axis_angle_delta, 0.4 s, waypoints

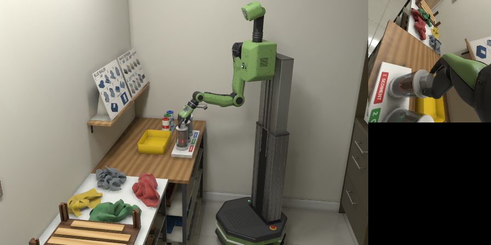R 500 -143 204, 18 -32 -93, 86 52 -1, 26, tips 15 19 124, 15 75 124, 6 44 64, -10 42 57. Base. Camera 1221 2078 1141, -29 -88 -37, -95 32 -1

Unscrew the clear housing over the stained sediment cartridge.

position: 0.3 0.0 0.0; rotation: -0.33 -0.37 0.87 0.4; gripper: 1.3; thumb: -0.2 1.3 -0.2; index: 0.1 -1.5 -0.2; middle: 0.0 0.1 -0.1; ring: 0.0 0.1 -0.1
base: 0.0 0.0 0.0
